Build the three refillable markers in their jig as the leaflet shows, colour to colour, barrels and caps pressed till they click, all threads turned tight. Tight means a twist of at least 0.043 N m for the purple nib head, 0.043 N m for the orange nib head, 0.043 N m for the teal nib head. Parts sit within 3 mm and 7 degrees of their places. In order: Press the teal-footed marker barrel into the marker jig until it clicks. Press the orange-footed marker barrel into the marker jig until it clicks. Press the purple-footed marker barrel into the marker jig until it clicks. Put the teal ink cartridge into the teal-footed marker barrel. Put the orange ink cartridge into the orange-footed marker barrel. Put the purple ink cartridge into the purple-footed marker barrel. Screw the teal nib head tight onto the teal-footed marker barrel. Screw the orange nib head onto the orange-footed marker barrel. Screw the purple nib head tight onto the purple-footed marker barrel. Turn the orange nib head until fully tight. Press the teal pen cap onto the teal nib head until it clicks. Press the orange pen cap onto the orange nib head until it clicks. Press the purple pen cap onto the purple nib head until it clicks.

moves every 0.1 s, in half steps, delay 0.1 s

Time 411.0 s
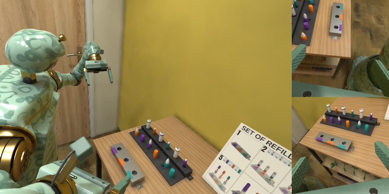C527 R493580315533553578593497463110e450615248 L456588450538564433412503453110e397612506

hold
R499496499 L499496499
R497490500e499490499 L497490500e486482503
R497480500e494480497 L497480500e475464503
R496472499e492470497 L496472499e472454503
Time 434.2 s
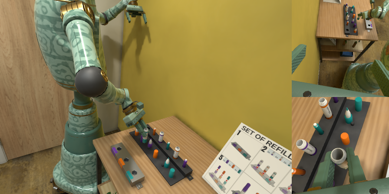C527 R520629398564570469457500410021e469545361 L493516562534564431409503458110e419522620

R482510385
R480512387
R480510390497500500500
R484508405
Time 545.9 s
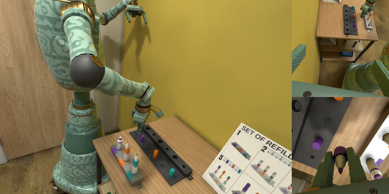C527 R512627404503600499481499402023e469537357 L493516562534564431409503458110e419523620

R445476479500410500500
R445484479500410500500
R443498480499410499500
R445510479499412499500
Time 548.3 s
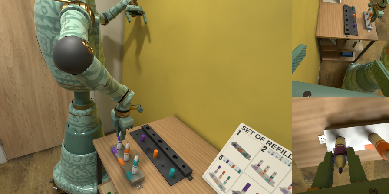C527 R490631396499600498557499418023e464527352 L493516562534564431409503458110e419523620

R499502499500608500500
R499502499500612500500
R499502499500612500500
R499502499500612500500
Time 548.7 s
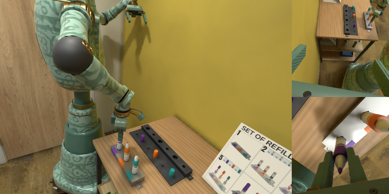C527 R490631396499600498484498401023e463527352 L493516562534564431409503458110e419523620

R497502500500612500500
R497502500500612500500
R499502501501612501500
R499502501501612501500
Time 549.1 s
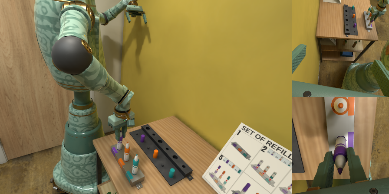C527 R490631396499600498417498444023e463527352 L493516562534564431409503458110e419523620

R499502501501612501500
R499502501499610501500
R499502501499610501500
R499502501500612500500
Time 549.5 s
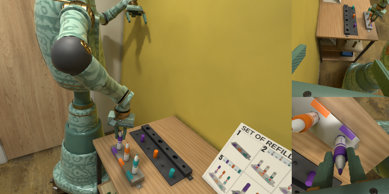C527 R490631396499600498402499521023e463527352 L493516562534564431409503458110e419523620

R499502501500612500500
R499502501501612501500
R499502501501612501500
R499502501500610500500
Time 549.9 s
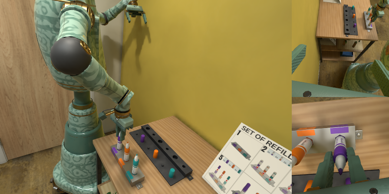C527 R490631396499600499448500585023e462527352 L493516562534564431409503458110e419523620

R499502501500610500500
R500502503500612500500
R500502503501612501500
R500502503501612501500
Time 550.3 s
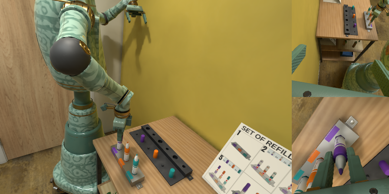C527 R490631396499600498525502597023e462528352 L493516562534564431409503458110e419523620

R499502501500612500500
R500502500500610500500
R500502500500610500500
R500502500500604500500
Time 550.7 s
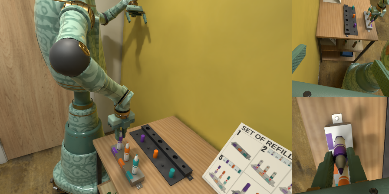C527 R490632396499600498587502549023e461528352 L493516562534564431409503458110e419523620

R500502500500566500500
R500502500501526499500
hold
hold
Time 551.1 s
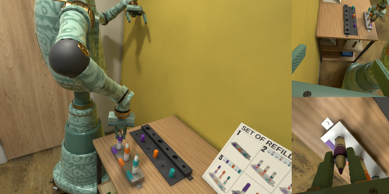C527 R490632396499600498599501511023e461528352 L493516562534564431409503458110e419523620

R500500500500498500507
hold
hold
hold
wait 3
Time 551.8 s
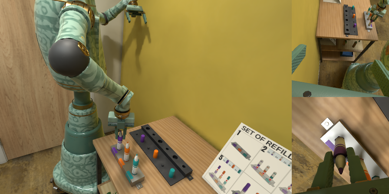C527 R490632396499600499599501511030e461528352 L493516562534564431409503458110e419523620

R500500500
R500500500500492500500
R500500500500456500500
R500500500500414500500
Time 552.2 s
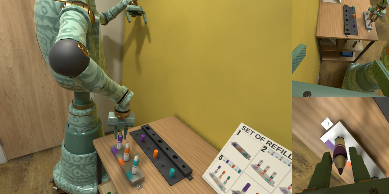C527 R490632396499600499597501524030e461529352 L493516562534564431409503458110e419523620

R500500500500392500500
R499500499500388500500
R499498499500388500500
R500498500500388500500
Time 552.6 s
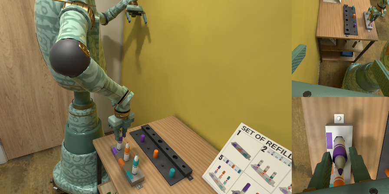C527 R490632396499600499559502580030e461528352 L493516562534564431409503458110e419523620

R500500500500388500500
R500500500500388500500
R499500499500388500500
R499500499500388500500
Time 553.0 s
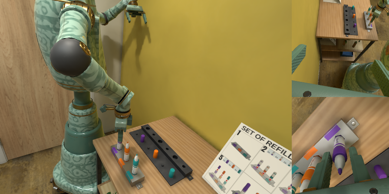C527 R490632396499600499472501596030e462528352 L493516562534564431409503458110e419523620

R500500500500388500500
R500498500500388500500
R497500500500388500500
R500500500501388499500
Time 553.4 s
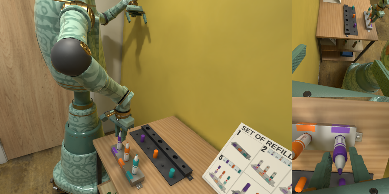C527 R490632396499600498411500546030e462528352 L493516562534564431409503458110e419523620

R500500500503388500500
R499498499500388500500
R500498500500388500500
R500500500500388500500
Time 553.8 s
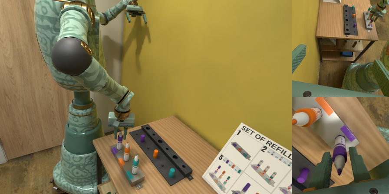C527 R490632396498600498406498466030e463527352 L493516562534564431409503458110e419523620

R500500500500390500500
R500500500501388499500
R500500500501388499500
R499500499500388500500
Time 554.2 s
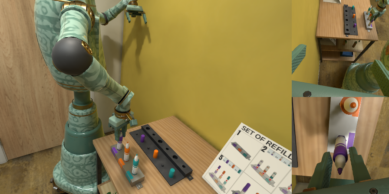C527 R490632396499600498451498413030e463527352 L493516562534564431409503458110e419523620

R499498499500388500500
R500498500501388499500
R500500500501388499500
R499500501500388500500
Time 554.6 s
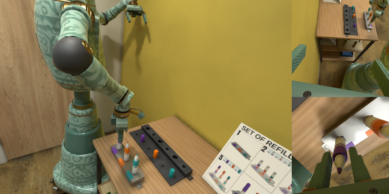C527 R490632396499600498539499408030e463527352 L493516562534564431409503458110e419523620

R500500500500388500500
R500500500500396500500
R500500500500434500500
hold
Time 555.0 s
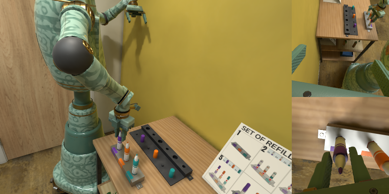C527 R490632396499600498589500454030e463527352 L493516562534564431409503458110e419523620

hold
R500498500500500500490
hold
hold
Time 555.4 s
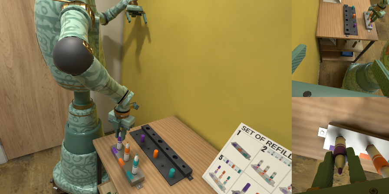C527 R490632396499600498590500455022e463527352 L493516562534564431409503458110e419523620

hold
R500498500500508500500
R500498500500546500500
R499500499500586500500
R499500499500608500500
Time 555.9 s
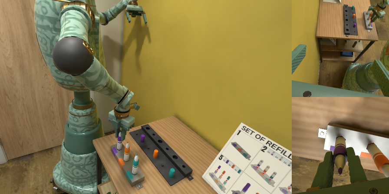C527 R490632396499600498583500444023e463527352 L493516562534564431409503458110e419523620

R499500499500612500500
R500500500500612500500
R500500500500612500500
R500500500500612500500
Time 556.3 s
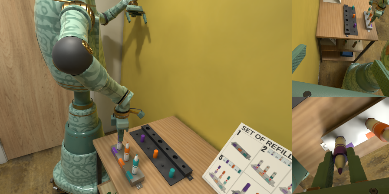C527 R490632396499600498508498400023e463527352 L493516562534564431409503458110e419523620

R499500501501612501500
R499500501501612501500
R499500501500612500500
R499500501499612501500
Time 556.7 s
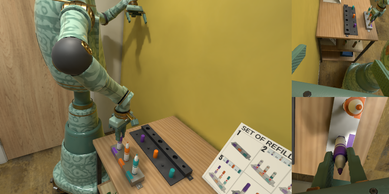C527 R490632396499600498441498419023e463527352 L493516562534564431409503458110e419523620

R499500501500612500500
R500500500500612500500
R500500500500612500500
R500500500501612501500
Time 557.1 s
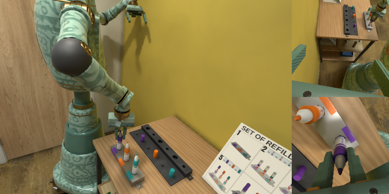C527 R490632396499600498401499488023e462528352 L493516562534564431409503458110e419523620

R500498500501612501500
R500498500500612500500
R500500500499612501500
R500500500500612500500
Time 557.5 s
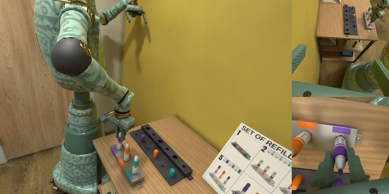C527 R490632396499600499430500572023e462528352 L493516562534564431409503458110e419523620

R500500500500612500500
R500498500500612500500
R499498501500612500500
R499500501501612501500
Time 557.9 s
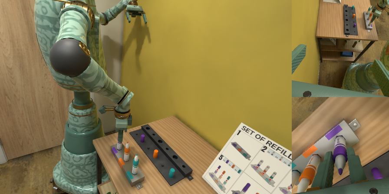C527 R490632396499600498494501600023e462528352 L493516562534564431409503458110e419523620

R499500501501612501500
R499498501500612500500
R500498500500612500500
R500500500500612500500
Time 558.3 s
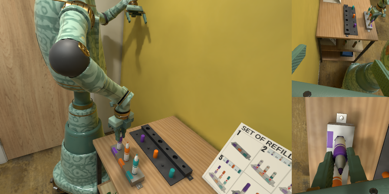C527 R490632396499600498576502565023e461529352 L493516562534564431409503458110e419523620

R500498500500604500500
R500498500500566500500
R500498500500526500500
hold
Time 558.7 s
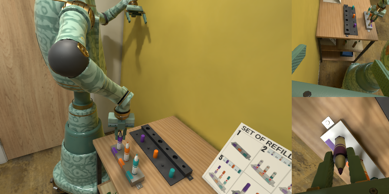C527 R490632396499600499599501512023e461529352 L493516562534564431409503458110e419523620

hold
hold
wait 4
R500496500500500500510
R500496500500500500507
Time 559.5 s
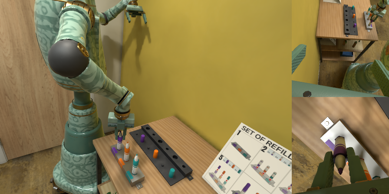C527 R490632396499600498599501511027e461529352 L493516562534564431409503458110e419523620

hold
hold
R499500499500476500500
R499500499501432499500
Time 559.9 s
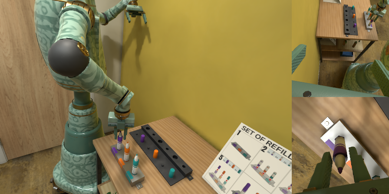C527 R490632396499600498599501517030e461528352 L493516562534564431409503458110e419523620

R499500501501400499500
R499500501500390500500
R500500500500388500500
R499500499500390500500
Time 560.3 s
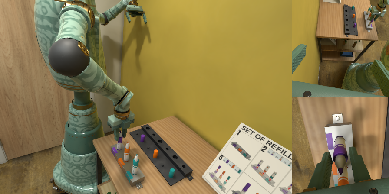C527 R490632396499600499559501580030e461528352 L493516562534564431409503458110e419523620

R499500499500390500500
R500498500500388500500
R500498500500388500500
R499500501500388500500
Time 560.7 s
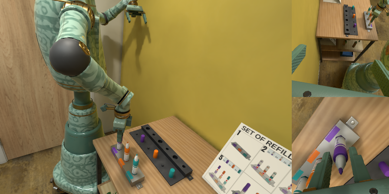C527 R490632396499600499493501600030e462528352 L493516562534564431409503458110e419523620

R500500500501388499500
R499500499501388499500
R499500499500388500500
R499500501500388500500
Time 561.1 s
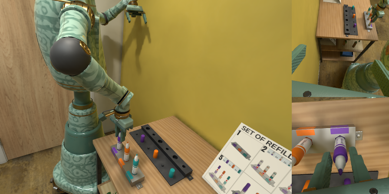C527 R490632396499600499423500563030e462527352 L493516562534564431409503458110e419523620

R500498500500388500500
R500498500500388500500
R500500500500390500500
R500500500501390499500
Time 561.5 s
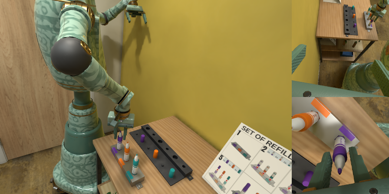C527 R490632396498600498401498487030e462527352 L493516562534564431409503458110e419523620

R499500499501388499500
R499498499500388500500
R500500500500388500500
R499500501500388500500
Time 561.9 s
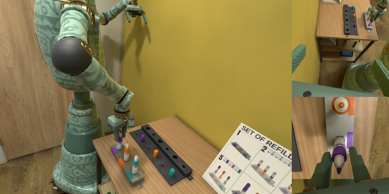C527 R490632396499600498450498414030e463527352 L493516562534564431409503458110e419523620

R499500501501388499500
R500498500501390499500
R500498500500388500500
R500500500500388500500
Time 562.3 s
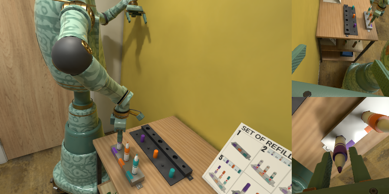C527 R490632396499600498528498404030e463527352 L493516562534564431409503458110e419523620

R500500500500388500500
R500500500501388499500
R500500500501412499500
R499500499500456500500
